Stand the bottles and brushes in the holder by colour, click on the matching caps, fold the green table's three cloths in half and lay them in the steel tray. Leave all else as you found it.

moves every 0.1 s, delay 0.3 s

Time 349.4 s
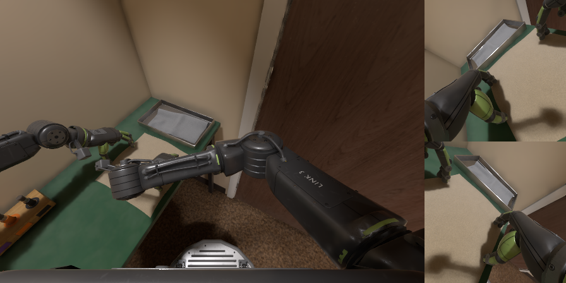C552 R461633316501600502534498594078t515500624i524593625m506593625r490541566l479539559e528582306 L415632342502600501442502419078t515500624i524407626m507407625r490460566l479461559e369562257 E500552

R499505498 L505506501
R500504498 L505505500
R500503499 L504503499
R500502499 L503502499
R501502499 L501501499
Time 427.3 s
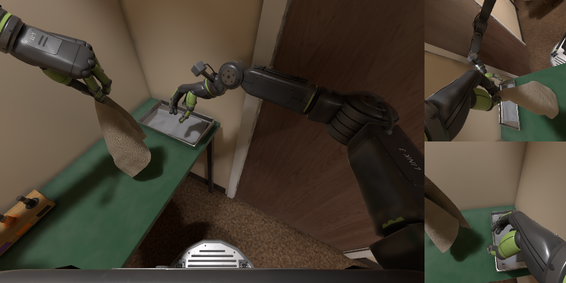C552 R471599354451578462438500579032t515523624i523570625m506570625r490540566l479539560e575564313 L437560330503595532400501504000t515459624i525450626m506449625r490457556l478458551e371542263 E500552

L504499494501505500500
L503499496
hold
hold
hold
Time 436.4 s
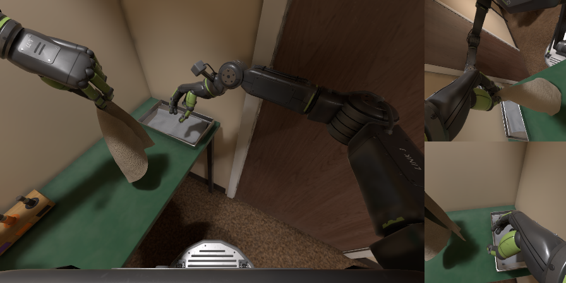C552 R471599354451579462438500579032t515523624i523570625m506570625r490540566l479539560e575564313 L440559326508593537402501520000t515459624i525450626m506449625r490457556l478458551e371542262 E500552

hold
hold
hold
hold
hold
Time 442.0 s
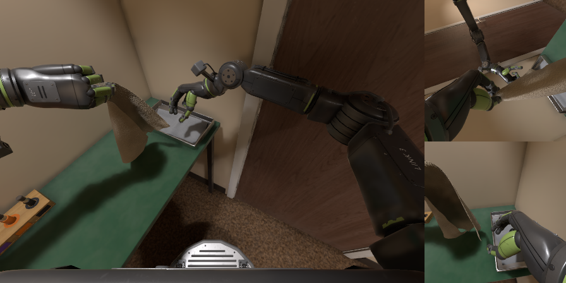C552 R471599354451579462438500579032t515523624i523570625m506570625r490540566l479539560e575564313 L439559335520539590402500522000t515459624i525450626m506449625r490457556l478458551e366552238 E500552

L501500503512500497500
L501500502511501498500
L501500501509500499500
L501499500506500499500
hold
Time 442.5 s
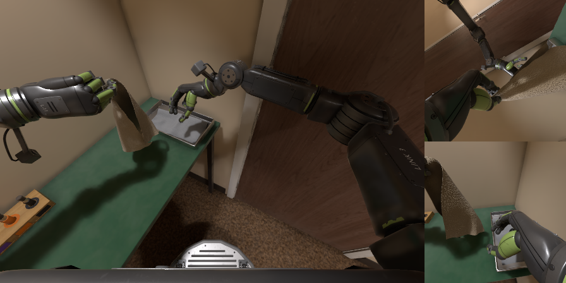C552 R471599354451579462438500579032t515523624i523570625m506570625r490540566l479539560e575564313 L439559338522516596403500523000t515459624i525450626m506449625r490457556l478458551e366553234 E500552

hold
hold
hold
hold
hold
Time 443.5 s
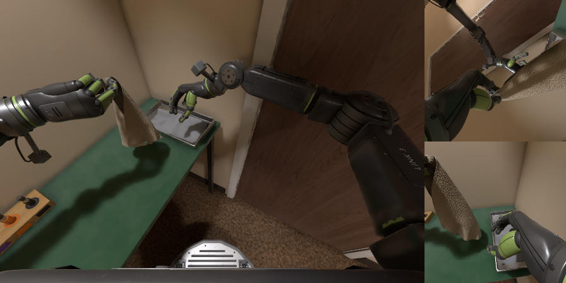C552 R471599354451579462438500579032t515523624i523570625m506570625r490540566l479539560e575564313 L439559338523507597403500523000t515459624i525450626m506449625r490457556l478458551e366554233 E500552

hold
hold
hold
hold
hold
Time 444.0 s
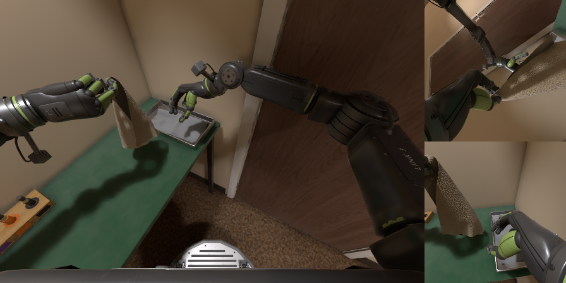C552 R471599354451579462438500579032t515523624i523570625m506570625r490540566l479539560e575564313 L439559338523507597403500523000t515459624i525450626m506449625r490457556l478458551e366554233 E500552

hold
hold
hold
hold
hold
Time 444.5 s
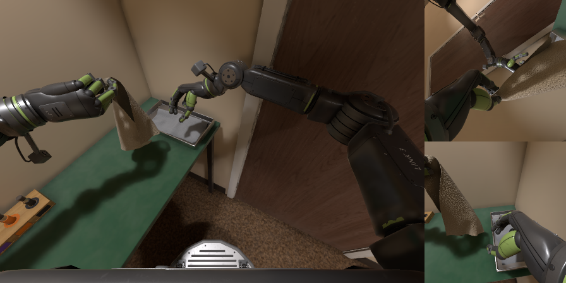C552 R471599354451579462438500579032t515523624i523570625m506570625r490540566l479539560e575564313 L439559338523507597403500523000t515459624i525450626m506449625r490457556l478458551e366554233 E500552

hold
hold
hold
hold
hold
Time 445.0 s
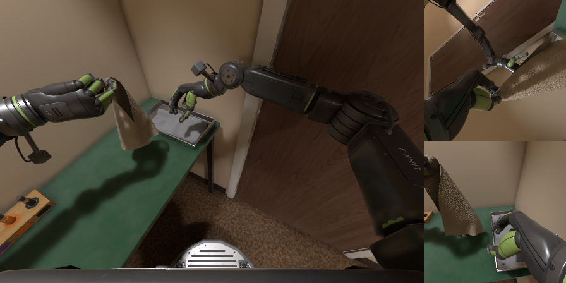C552 R471599354451579462438500579032t515523624i523570625m506570625r490540566l479539560e575564313 L439559338523507597403500523000t515459624i525450626m506449625r490457556l478458551e366554233 E500552

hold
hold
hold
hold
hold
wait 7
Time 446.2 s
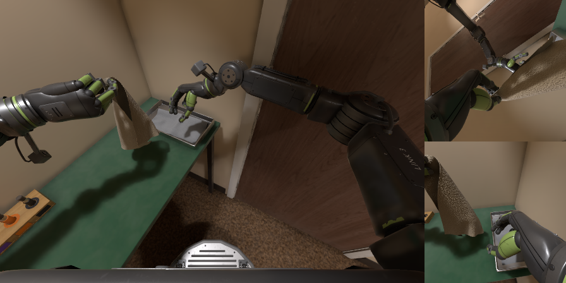C552 R471599354451579462438500579032t515523624i523570625m506570625r490540566l479539560e575564313 L439559338523507597403500523000t515459624i525450626m506449625r490457556l478458551e366554233 E500552

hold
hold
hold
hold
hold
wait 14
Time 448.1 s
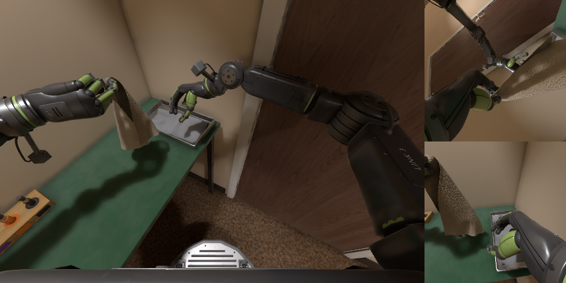C552 R471599354451579462438500579032t515523624i523570625m506570625r490540566l479539560e575564313 L439559338523507597403500523000t515459624i525450626m506449625r490457556l478458551e366554233 E500552

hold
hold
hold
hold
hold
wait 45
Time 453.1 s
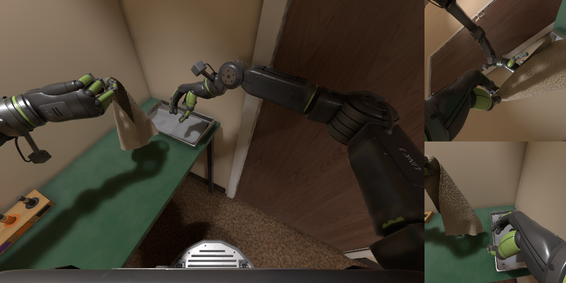C552 R471599354451579462438500579032t515523624i523570625m506570625r490540566l479539560e575564313 L439559338523507597403500523000t515459624i525450626m506449625r490457556l478458551e366554233 E500552

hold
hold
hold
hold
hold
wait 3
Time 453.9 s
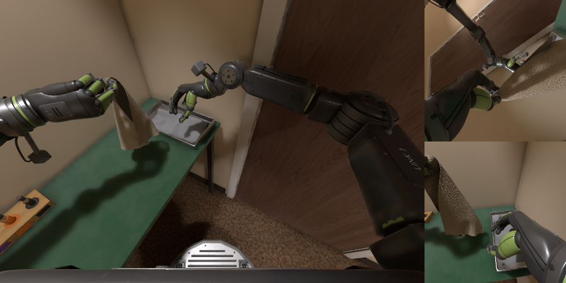C552 R471599354451579462438500579032t515523624i523570625m506570625r490540566l479539560e575564313 L439559338523507597403500523000t515459624i525450626m506449625r490457556l478458551e366554233 E500552

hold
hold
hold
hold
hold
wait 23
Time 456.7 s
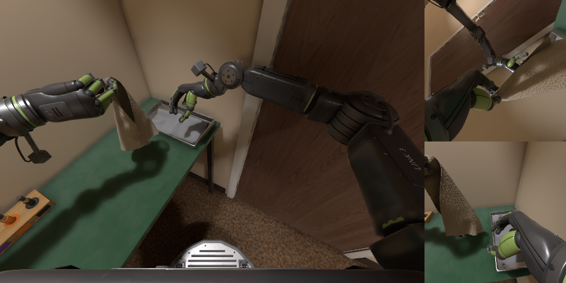C552 R471599354451579462438500579032t515523624i523570625m506570625r490540566l479539560e575564313 L439559338523507597403500523000t515459624i525450626m506449625r490457556l478458551e366554233 E500552

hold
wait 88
R502499498500501501500 L502498498498500501500
R502500497499502502500 L502498497494500501500
R503501496498503503500 L502497496491500502500
R504501495498503504500 L501497495489500503500
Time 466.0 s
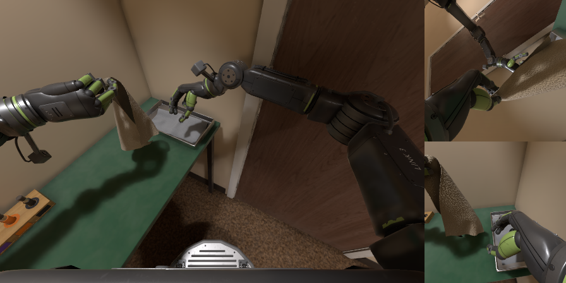C552 R471599354451579462438500579032t515523624i523570625m506570625r490540566l479539560e575564313 L439559338523507597403500523000t515459624i525450626m506449625r490457556l478458551e366554233 E500552

R504501495498504504500 L502497495488500503500
R503501495498504504500 L502497495488499503500
R503501495498504504500 L501497495488499503500
R503501495498504504500 L501497495488499503500
R504501496498504504500 L502496495488499503500
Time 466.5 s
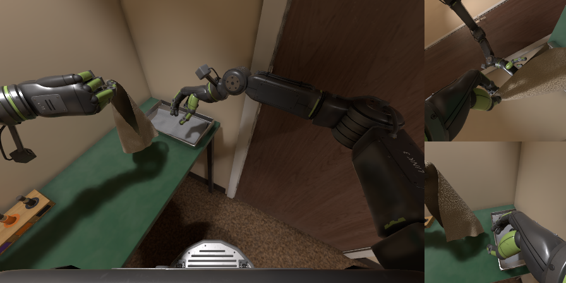C552 R472600352445575462443499582032t515523624i523570625m506570625r490540566l479539560e579566312 L439559337522524594403500523000t515459624i525450626m506449625r490457556l478458551e366552235 E500552

R503501495498504505500 L502497496487500502500
R503501495498504505500 L502497496487500502500
R503502495497504504500 L502497495488500503500
R503501495498504504500 L501497495489500503500
R504501495498504504500 L501497495488499503500
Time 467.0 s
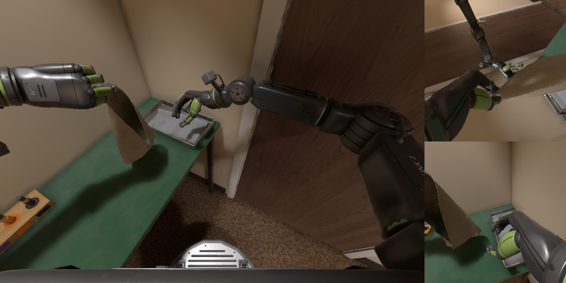C552 R473601350436568464450498586032t515523624i523570625m506570625r490540566l479539560e583568310 L439559334519547586402500522000t515459624i525450626m506449625r490457556l478458551e366551240 E500552

R504501495498504504500 L502497495488500503500
R503501495498504504500 L502497496488500503500e503493514
R503501495498504504500 L501497496488500503500e503491514
R503501495498504505500 L501497496488500503500
R503502494497504505500 L501498496488500503500
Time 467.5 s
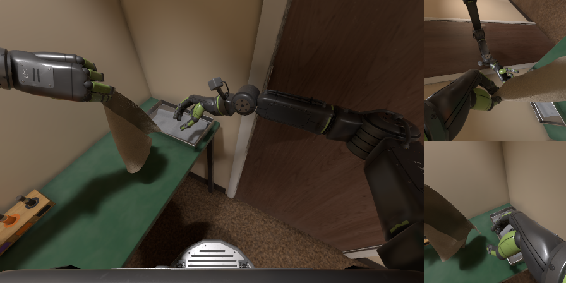C552 R474602348429562467457498590032t515523624i523570625m506570625r490540566l479539560e587570307 L440559332516566573402500522000t515459624i525450626m506449625r490457556l478458551e367550248 E500552

R503501495498504504500e505502497 L502497496489500502500
R503500495498504504500e504503497 L502497497489500502500
R502500496498503503500 L501498497491500503500
R502501497499502502500 L501498497493500502500
R502500497499502502500 L501498498495500501500
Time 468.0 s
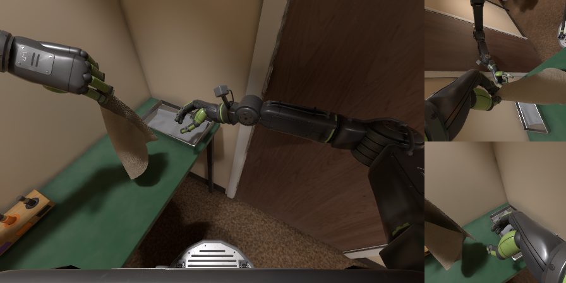C552 R475603346421554470464499593032t515523624i523570625m506570625r490540566l479539560e591573305 L439559329513582556402500522000t515459624i525450626m506449625r490457556l478458551e368546256 E500552

hold
hold
L501499498
hold
hold
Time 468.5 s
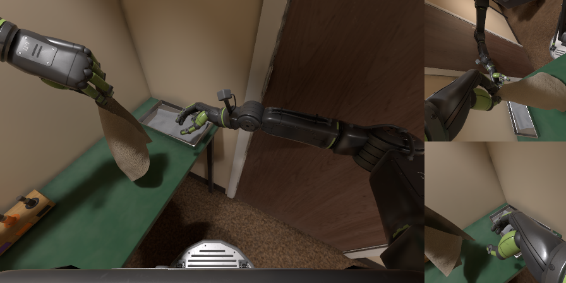C552 R475603345418550472468500595032t515523624i523570625m506570625r490540566l479539560e592576303 L439559328510588546402500522000t515459624i525450626m506449625r490457556l478458551e370544260 E500552

hold
hold
hold
hold
hold
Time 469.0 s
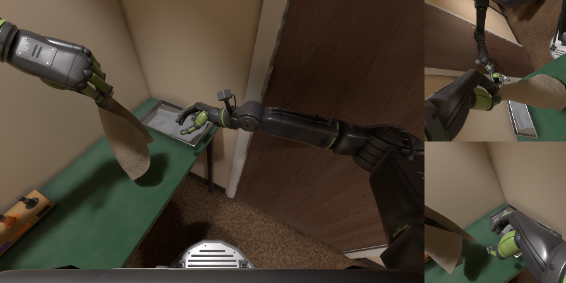C552 R475603345418550472468500595032t515523624i523570625m506570625r490540566l479539560e592576303 L439559328510588546402500522000t515459624i525450626m506449625r490457556l478458551e370544260 E500552

hold
hold
hold
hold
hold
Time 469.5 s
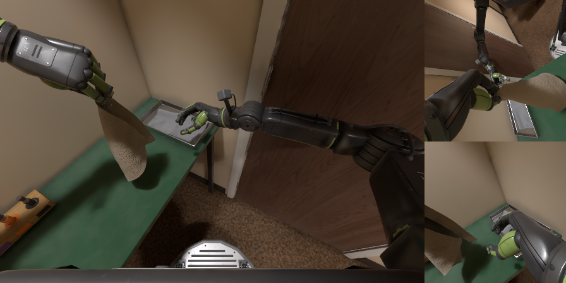C552 R475603345418550472468500595032t515523624i523570625m506570625r490540566l479539560e592576303 L439559328510588546402500522000t515459624i525450626m506449625r490457556l478458551e370544260 E500552

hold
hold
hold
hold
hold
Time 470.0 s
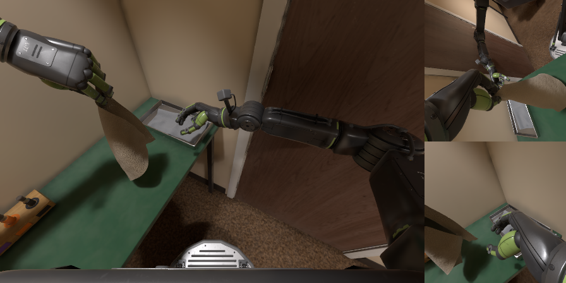C552 R475603345418550472468500595032t515523624i523570625m506570625r490540566l479539560e592576303 L439559328510588546402500522000t515459624i525450626m506449625r490457556l478458551e370544260 E500552

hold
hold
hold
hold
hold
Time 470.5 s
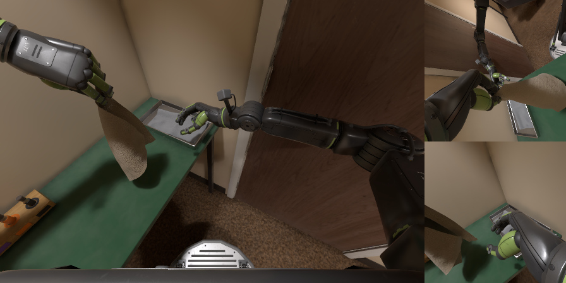C552 R475603345418550472468500595032t515523624i523570625m506570625r490540566l479539560e592576303 L439559328510588546402500522000t515459624i525450626m506449625r490457556l478458551e370544260 E500552

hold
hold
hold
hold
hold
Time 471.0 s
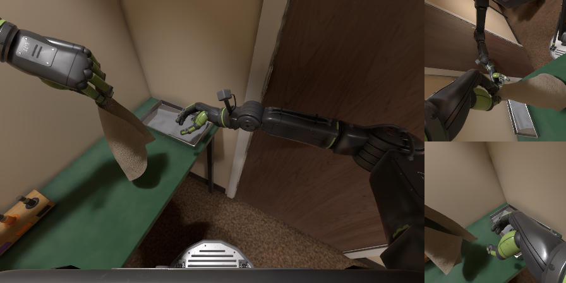C552 R475603345418550472468500595032t515523624i523570625m506570625r490540566l479539560e592576303 L439559328510588546402500522000t515459624i525450626m506449625r490457556l478458551e370544260 E500552

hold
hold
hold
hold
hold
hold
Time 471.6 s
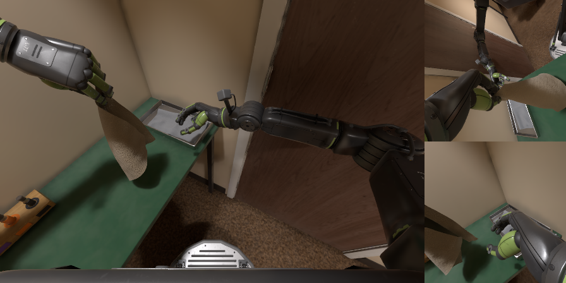C552 R475603345418550472468500595032t515523624i523570625m506570625r490540566l479539560e592576303 L439559328510588546402500522000t515459624i525450626m506449625r490457556l478458551e370544260 E500552

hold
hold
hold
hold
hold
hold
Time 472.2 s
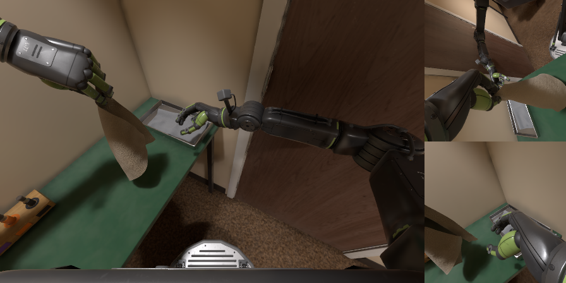C552 R475603345418550472468500595032t515523624i523570625m506570625r490540566l479539560e592576303 L439559328510588546402500522000t515459624i525450626m506449625r490457556l478458551e370544260 E500552

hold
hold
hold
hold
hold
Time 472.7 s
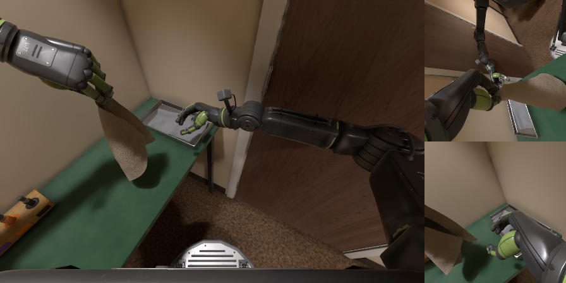C552 R475603345418550472468500595032t515523624i523570625m506570625r490540566l479539560e592576303 L439559328510588546402500522000t515459624i525450626m506449625r490457556l478458551e370544260 E500552

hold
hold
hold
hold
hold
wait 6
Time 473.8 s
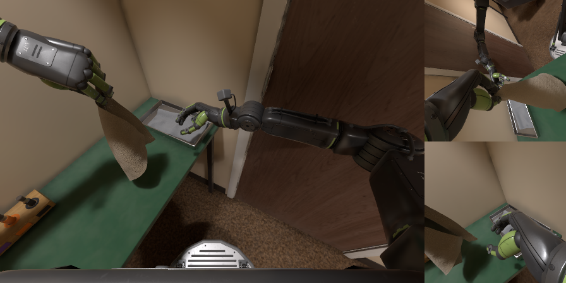C552 R475603345418550472468500595032t515523624i523570625m506570625r490540566l479539560e592576303 L439559328510588546402500522000t515459624i525450626m506449625r490457556l478458551e370544260 E500552

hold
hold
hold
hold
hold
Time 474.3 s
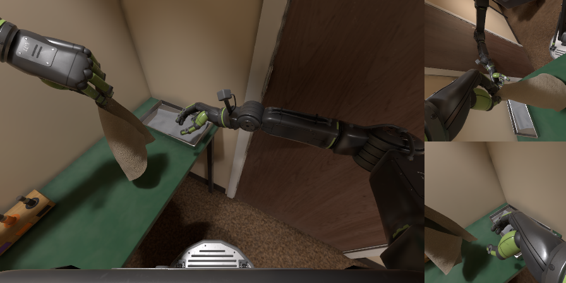C552 R475603345418550472468500595032t515523624i523570625m506570625r490540566l479539560e592576303 L439559328510588546402500522000t515459624i525450626m506449625r490457556l478458551e370544260 E500552

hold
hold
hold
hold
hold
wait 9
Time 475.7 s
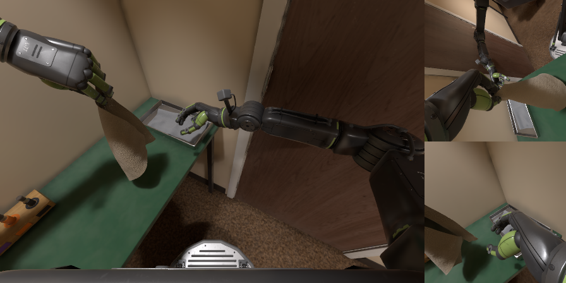C552 R475603345418550472468500595032t515523624i523570625m506570625r490540566l479539560e592576303 L439559328510588546402500522000t515459624i525450626m506449625r490457556l478458551e370544260 E500552

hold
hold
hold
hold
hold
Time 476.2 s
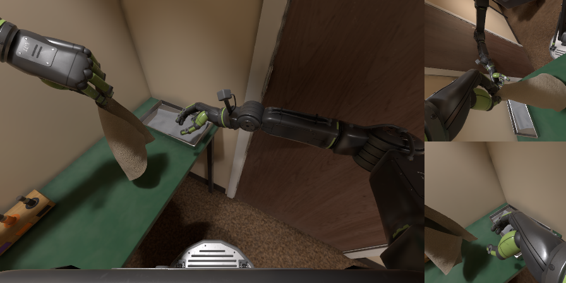C552 R475603345418550472468500595032t515523624i523570625m506570625r490540566l479539560e592576303 L439559328510588546402500522000t515459624i525450626m506448625r490457556l478458551e370544260 E500552

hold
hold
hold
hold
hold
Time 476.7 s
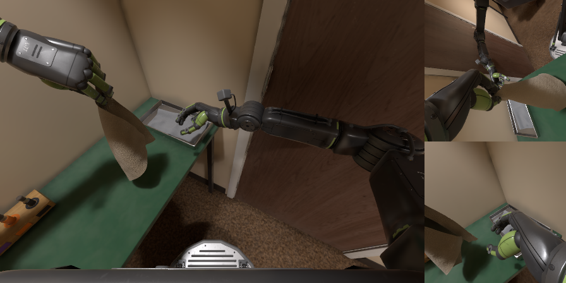C552 R475603345418550472468500595032t515523624i523570625m506570625r490540566l479539560e592576303 L439559328510588546402500522000t515459624i525450626m506448625r490457556l478458551e370544260 E500552

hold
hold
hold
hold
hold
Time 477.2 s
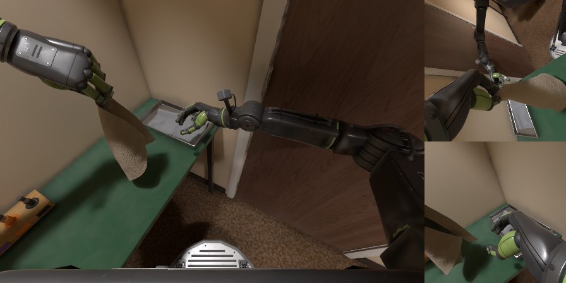C552 R475603345418550472468500595032t515523624i523570625m506570625r490540566l479539560e592576303 L439559328510588546402500522000t515459624i525450626m506449625r490457556l478458551e370544260 E500552

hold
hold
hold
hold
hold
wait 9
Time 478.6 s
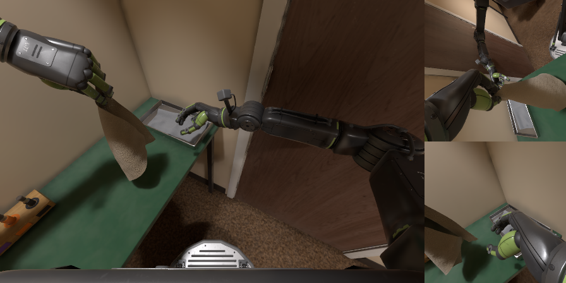C552 R475603345418550472468500595032t515523624i523570625m506570625r490540566l479539560e592576303 L439559328510588546402500522000t515459624i525450626m506449625r490457556l478458551e370544260 E500552

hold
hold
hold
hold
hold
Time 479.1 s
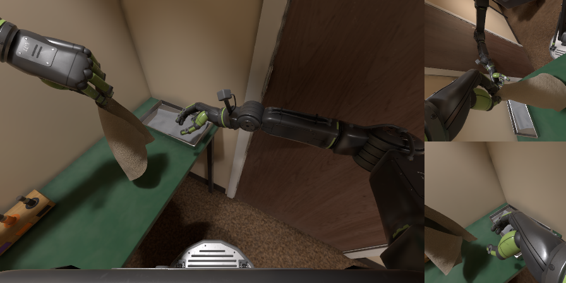C552 R475603345418550472468500595032t515523624i523570625m506570625r490540566l479539560e592576303 L439559328510588546402500522000t515459624i525450626m506449625r490457556l478458551e370544260 E500552

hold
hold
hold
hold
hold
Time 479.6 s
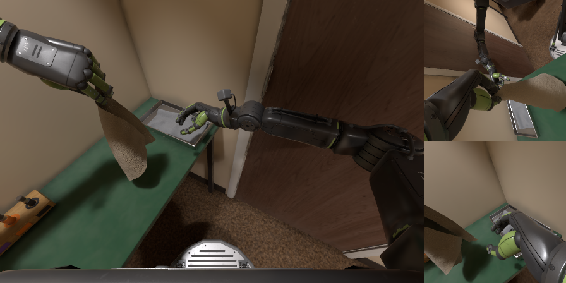C552 R475603345418550472468500595032t515523624i523570625m506570625r490540566l479539560e592576303 L439559328510588546402500522000t515459624i525450626m506449625r490457556l478458551e370544260 E500552

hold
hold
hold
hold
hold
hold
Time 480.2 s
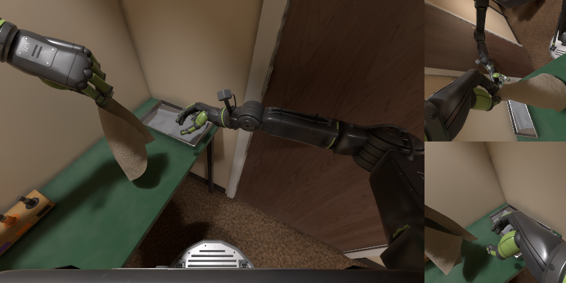C552 R475603345418550472468500595032t515523624i523570625m506570625r490540566l479539560e592576303 L439559328510588546402500522000t515459624i525450626m506449625r490457556l478458551e370544260 E500552

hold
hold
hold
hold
R497501499500497501500
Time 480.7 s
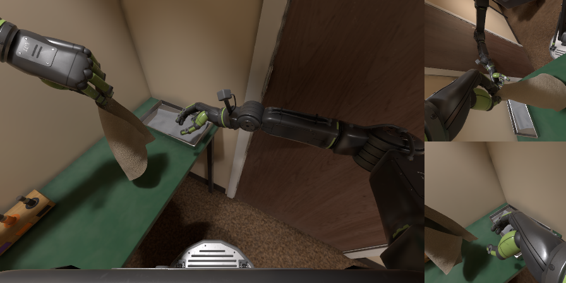C552 R475603345418550472468500595032t515523624i523570625m506570625r490540566l479539560e592576303 L439559328510588546402500522000t515459624i525450626m506449625r490457556l478458551e370544260 E500552

R493502500499495502500
R489503502499494503500
R487504502499493503500
R486505502498492504500
R485504501498491504500
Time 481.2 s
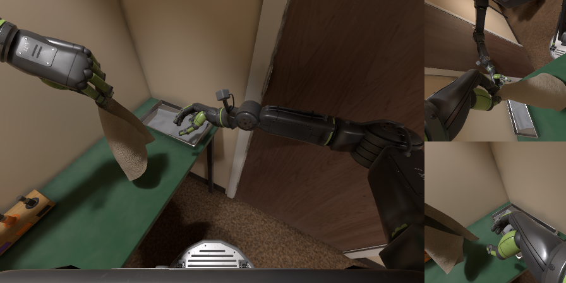C552 R473604345419548468463501593032t515523624i523570625m506570625r490540566l479539560e590574305 L439559328510588546402500522000t515459624i525450626m506449625r490457556l478458551e370544260 E500552

R485504500498491504500
R485504501498491504500
R485504502499491504500
R485504501499492504500
R486504498499493504500
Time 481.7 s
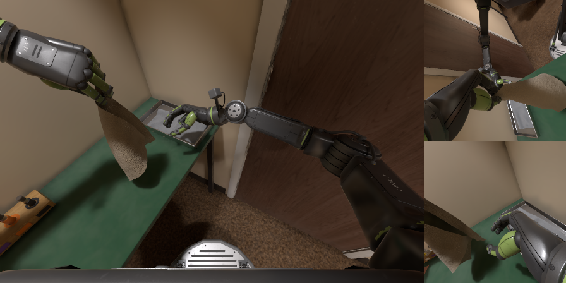C552 R464607346422541453449501586032t515523624i523570625m506570625r490540566l479539560e579585305 L439559328510588546402500522000t515459624i525450626m506449625r490457556l478458551e370544260 E500552

R487504496499495503500
R488503493499497501500
R489503490e493499502
R489502489
R489502490
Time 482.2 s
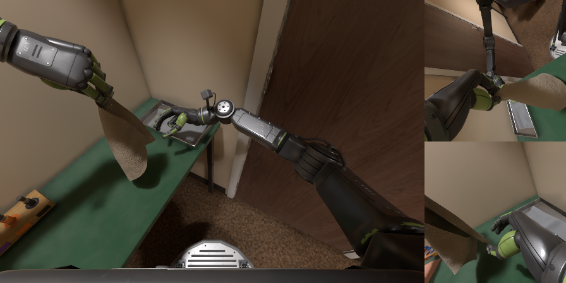C552 R456610345426534442438500578032t515523624i523570625m506570625r490540566l479539560e565593305 L440559328510588546402500522000t515459624i525450626m506449625r490457556l478458551e370544260 E500552

R490502490
R491501491
R494500493
R496500495
R499500497
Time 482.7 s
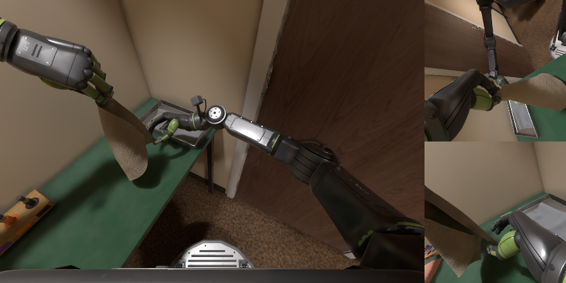C552 R450611340427534441437500578032t515523624i523570625m506570625r490540566l479539560e562593305 L440559328510588546402500522000t515459624i525450626m506449625r490457556l478458551e370544260 E500552

hold
R501499499
hold
hold
hold
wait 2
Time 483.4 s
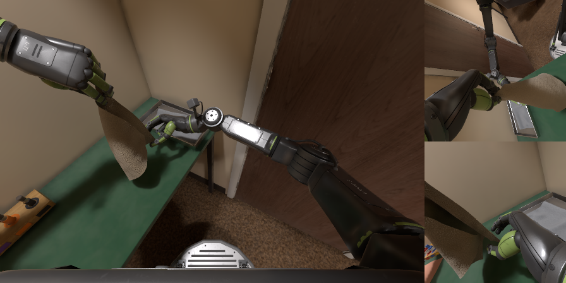C552 R448612338427534441437500578032t515523624i523570625m506570625r490540566l479539560e561593305 L440559328510588546402500522000t515459624i525450626m506449625r490457556l478458551e370544260 E500552

hold
hold
hold
hold
hold
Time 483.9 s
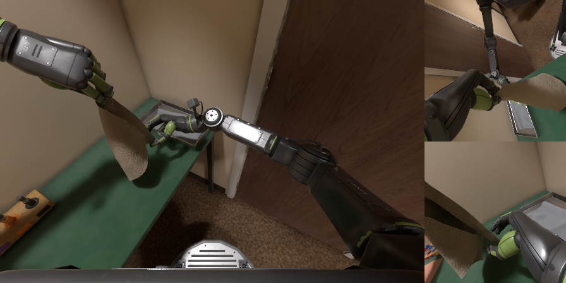C552 R448612338427534441437500578032t515523624i523570625m506570625r490540566l479539560e561593305 L440559328510588546402500522000t515459624i525450626m506449625r490457556l478458551e370544260 E500552

hold
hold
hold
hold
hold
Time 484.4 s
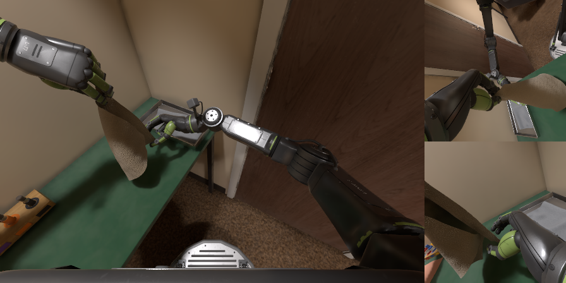C552 R448612338427534441437500578032t515523624i523570625m506570625r490540566l479539560e561593305 L440559328510588546402500522000t515459624i525450626m506449625r490457556l478458551e370544260 E500552

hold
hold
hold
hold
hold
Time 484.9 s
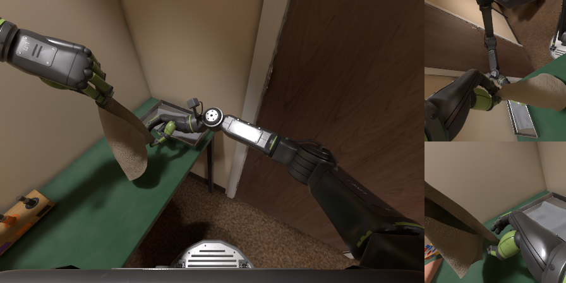C552 R448612338427534441437500578032t515523624i523570625m506570625r490540566l479539560e561593305 L440559328510588546402500522000t515459624i525450626m506449625r490457556l478458551e370544260 E500552

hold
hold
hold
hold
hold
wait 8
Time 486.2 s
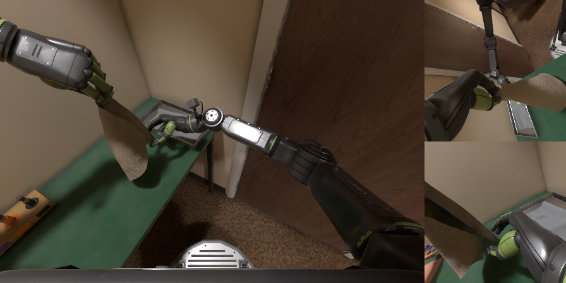C552 R448612338427534441437500578032t515523624i523570625m506570625r490540566l479539560e561593305 L440559328510588546402500522000t515459624i525450626m506448625r490457556l478458551e370544260 E500552

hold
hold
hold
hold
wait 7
Rt500502500m500499500
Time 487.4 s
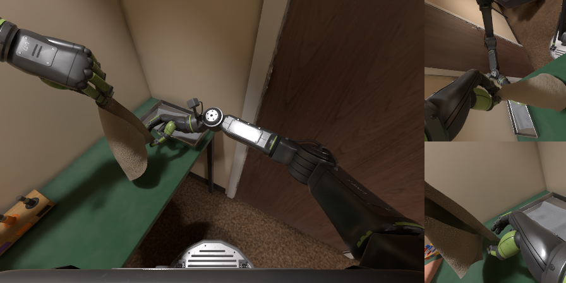C552 R448612338427534441437500578032t515523624i523570625m506570625r490540566l479539560e561593305 L440559328510588546402500522000t515459624i525450626m506449625r490457556l478458551e370544260 E500552

R502497499t500505500i500496500m500496500
R504496499t500505500
R504496499t500505500i500496500m500496500
R503497499t500505500i500496500m500496500
Rt500504500i500496500m500496500
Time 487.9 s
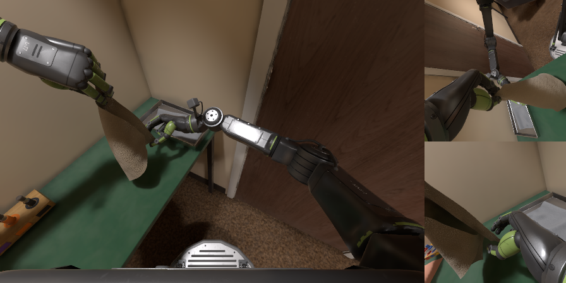C552 R448611338427534441437500578029t515525624i523570625m506569625r490540566l479539560e562593305 L440559328510588546402500522000t515459624i525450626m506448625r490457556l478458551e370544260 E500552

Rt500504500i500495500m500496500
Rt500504500i500495500m500495500
Rt500504500i500495500m500496500
Rt500505500i500495500m500495500
Rt500505500i500495500m500495500
